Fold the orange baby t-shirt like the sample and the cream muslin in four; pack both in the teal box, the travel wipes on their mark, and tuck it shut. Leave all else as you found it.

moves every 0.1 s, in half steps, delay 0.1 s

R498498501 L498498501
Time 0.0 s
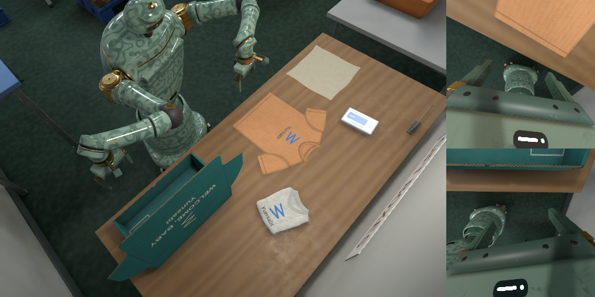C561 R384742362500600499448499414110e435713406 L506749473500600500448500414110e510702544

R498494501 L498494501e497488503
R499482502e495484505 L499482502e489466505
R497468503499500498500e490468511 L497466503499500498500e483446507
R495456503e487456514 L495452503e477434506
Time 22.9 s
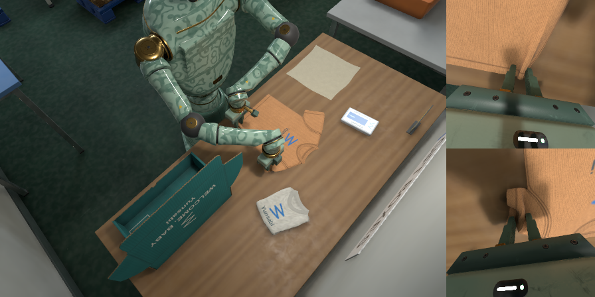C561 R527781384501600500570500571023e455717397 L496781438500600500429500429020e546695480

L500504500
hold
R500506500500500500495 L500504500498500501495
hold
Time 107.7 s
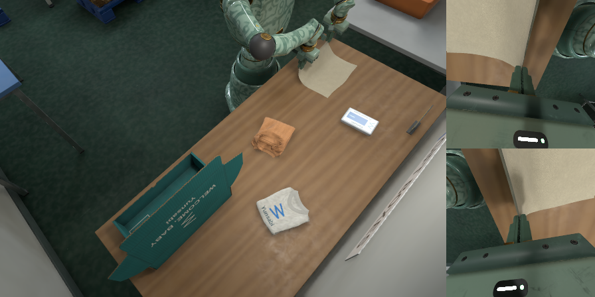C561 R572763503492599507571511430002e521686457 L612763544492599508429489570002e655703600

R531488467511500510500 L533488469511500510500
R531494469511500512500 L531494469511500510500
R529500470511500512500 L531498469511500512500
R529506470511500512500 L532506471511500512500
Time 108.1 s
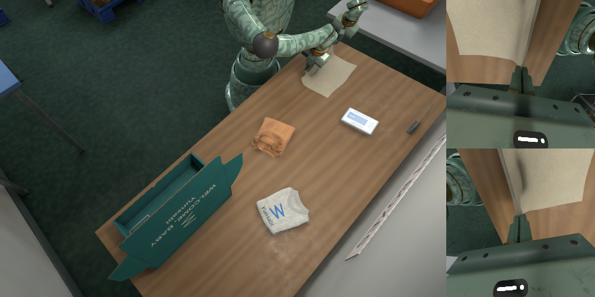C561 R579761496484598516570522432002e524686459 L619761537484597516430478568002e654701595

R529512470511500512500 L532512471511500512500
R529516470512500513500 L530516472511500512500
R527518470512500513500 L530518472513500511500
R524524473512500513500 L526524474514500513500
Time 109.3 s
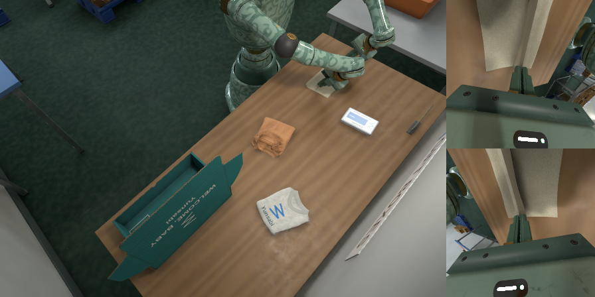C561 R593772484462585537560553440002e545701473 L633773524462585537440447559002e641708573

hold
R504508493502500501500e510522514 L507506496502502499500
R510516485503500503500e523536531 L512514491504502501500
R510522485e528534536 L512518489
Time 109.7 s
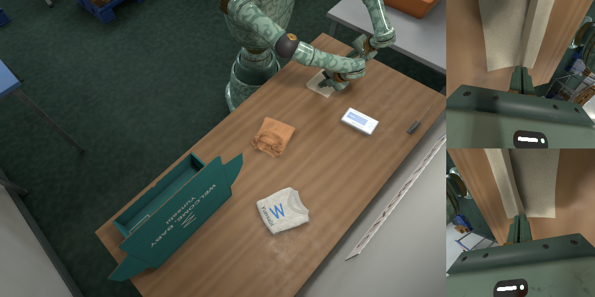C561 R594773483462584538560554441002e546703474 L634773523461584538440446559002e640708572

R508518490499500502510e522524529 L509518494500500500510
R503510495498500501508 L506512498499500498508
R501504498500500500513 L502504499499500498509
R501500498 L501498496
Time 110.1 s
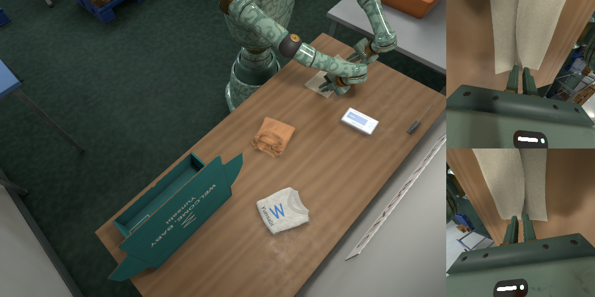C561 R595777481461584539559555441010e550708480 L636777522461584539440445559012e636710567

R504498499 L501496496
R507496496495500497500e498504499 L505496495498500499500
R508494492492500494500e489504490 L508496492495502495500
R513492486491500490500e488496485 L513494486491500490500
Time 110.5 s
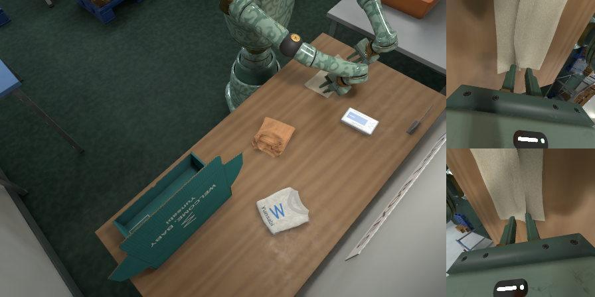C561 R597776480462585537560553440020e551709481 L637776521462585538440447559020e635710566

R516490483488500487506 L516488481486500487506
R520482480483500484500 L520480480483500484500
R520468480481500482505 L520468482481500482504
R515454486480500480500 L513456486480500480500
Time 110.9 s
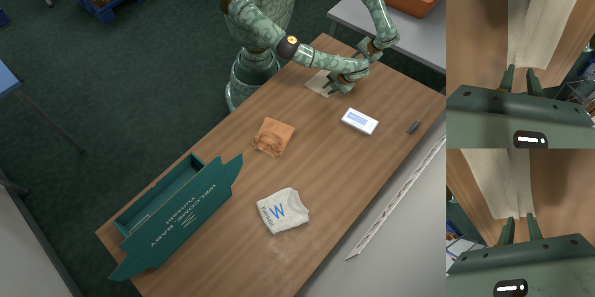C561 R600773476471591528565540436031e548707476 L640773517472591529435460564030e639707569

R510442491480500478504 L508444492480500480504
R502436499480500480500 L500436500480500480500
R495436505483500482500 L495436505481500482500
R490442511483500482500 L490442511481500484500
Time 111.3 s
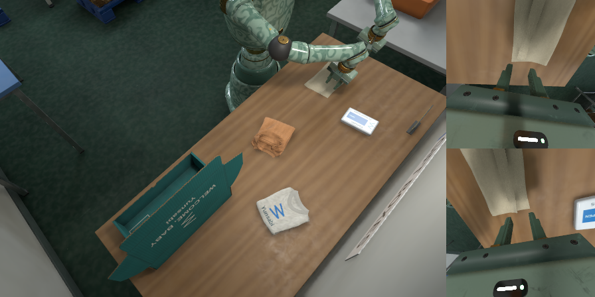C561 R602761474485598514570520431035e539699467 L642761516486598515430480569034e647700578

R488452511485500483500 L487452512484500486500
R492472508491500490500 L490472509491500490500
R497490503 L497490503499500496503
hold
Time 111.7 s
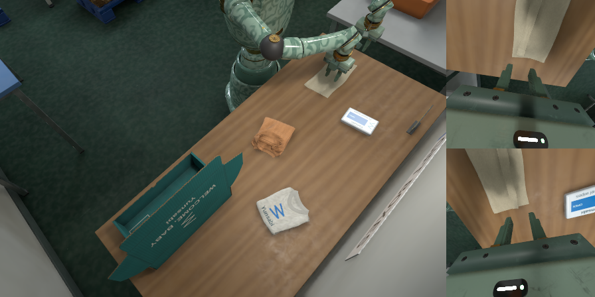C561 R600753476495600505571506430035e531693462 L640753517496600505429494570034e652695586

L500500500501500502500
hold
hold
hold
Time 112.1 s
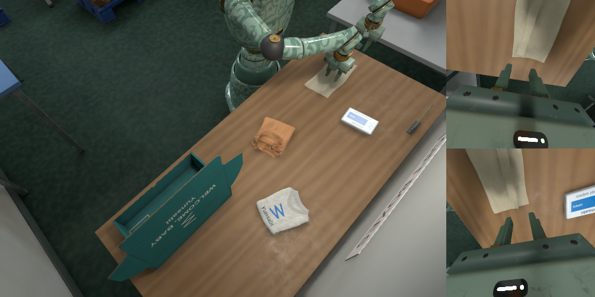C561 R600753476495600505571507430035e531693462 L640753517495600505429493570037e652695586

R497504505 L497504503
R492510510 L493510506499500498500
R490518515498500499500 L490518511498500499500
R486522518 L489524513498500499500
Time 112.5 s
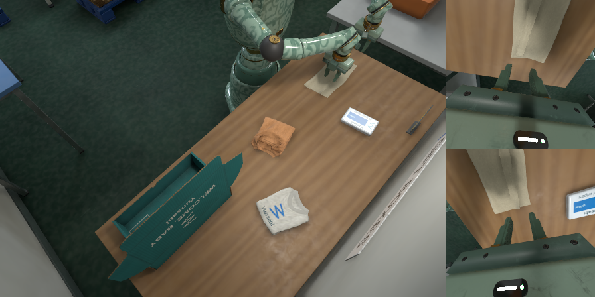C561 R599755477495600505571507430035e530693462 L639755518496600505429494570037e652695586

R483528523497500497500 L488528516497500497500
R482532525497500497500 L484532517497500497500
R480532528497498497500 L484532517497500497500
R480532528497498497500 L484534519497500497500
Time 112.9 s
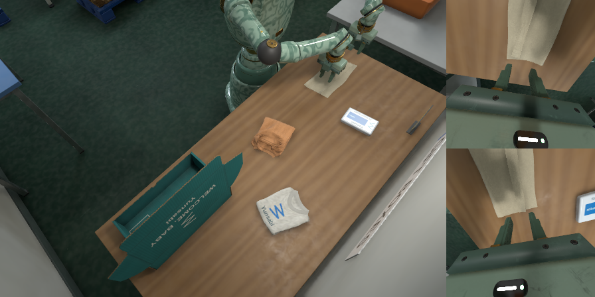C561 R596761482497600503571504430035e528697461 L636761521498600503429496570037e653699589

R481530524497500497500 L486530516
R485526521 L487528514498500499500
R488520516498500499500 L490520511
R492512510 L494512508498500499500
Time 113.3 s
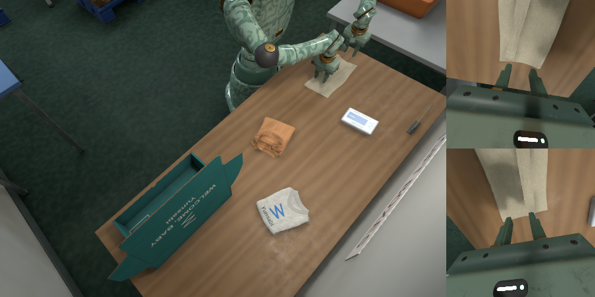C561 R592767487499600501571501430035e525700460 L634768524499600501429499570037e653703592

R496506507 L497504503
hold
L498500501
hold
R500498500500500500495 L500500500500500500494
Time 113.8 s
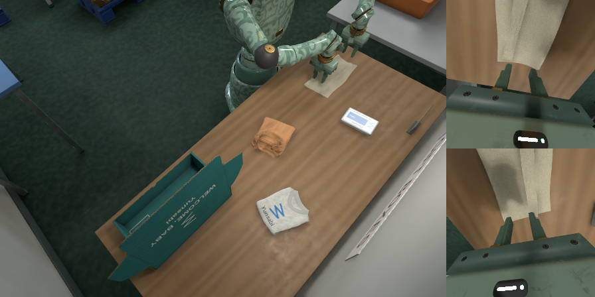C561 R591769488499600500571500430035e525701460 L633769525500600500429500570037e653704593

R499502496 L501502498
R502508491499500498491 L502508493500500500486
R503514487 L503514489
R505518486499500498489 L505520486498500499488
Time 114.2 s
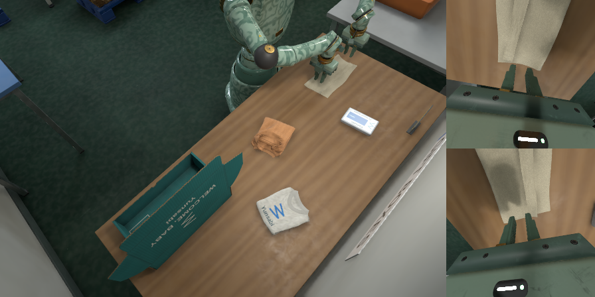C561 R592770487500600500571500430021e525702460 L633770524500600500429500570021e653705593

R507524486 L507524486
R505528486498500499500 L507528486
R504528491 L503526489
R503524495 L502524493
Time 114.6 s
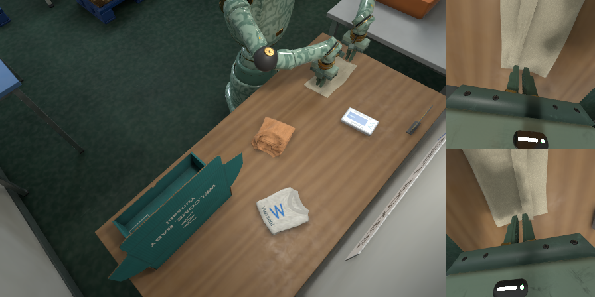C561 R593775484501600499571499430009e525705461 L635775521500600499429501570009e651708590

R502518499 L501518498498500499500
R502512499499500498503 L499514498498500499503
R500506500499500498503 L500506500500500500503
R500502500500500500495 L500500500500500500495
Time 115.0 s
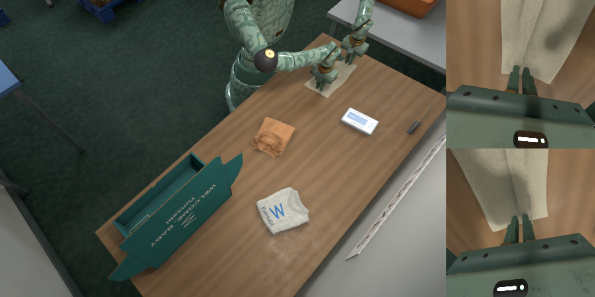C561 R594779483501600499571498430012e525708462 L635780520501600499429502570011e650711590

hold
hold
R498498501
hold
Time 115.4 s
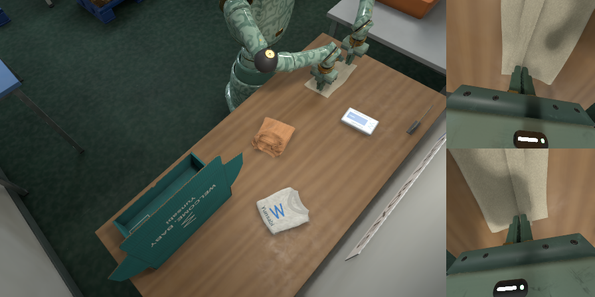C561 R594780483501600499571498430004e525708462 L635780520501600499429502570003e650711590

hold
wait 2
R500502500 L500502500
hold
R501502502 L498502501
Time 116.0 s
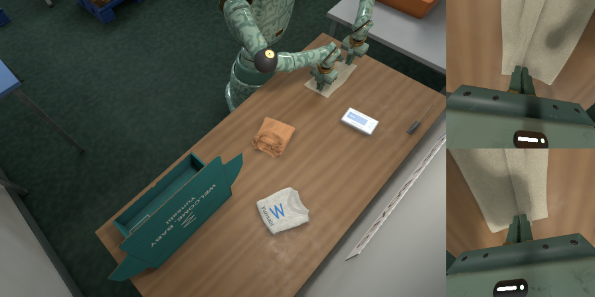C561 R594780483501600499571498430004e525708462 L635780520501600499429502570003e650711590

R498502501 L498502501
R498504501 L498504501
R500504500
L499502502
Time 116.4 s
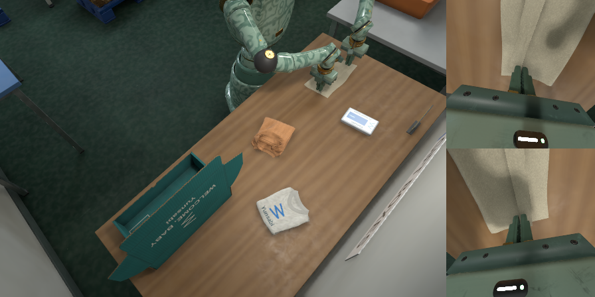C561 R594781483501600499571498430004e525709462 L635781520501600499429502570003e650712590

R500502500 L501502502
R498502501 L500502500
R498502501 L498502501
hold
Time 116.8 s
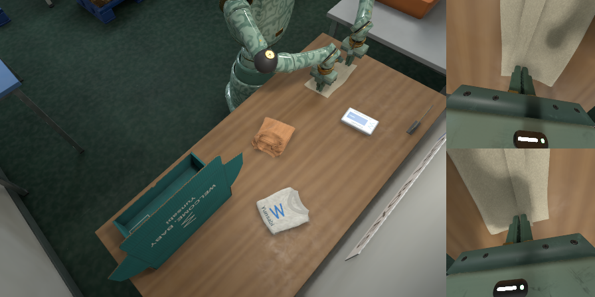C561 R594781483501600499571498430004e525709462 L635781520501600499429502570003e649712590

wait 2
L500500500
R500502500
L500502500
hold
L500504500
R498504501
R500504500500500500506 L500502500500500500506
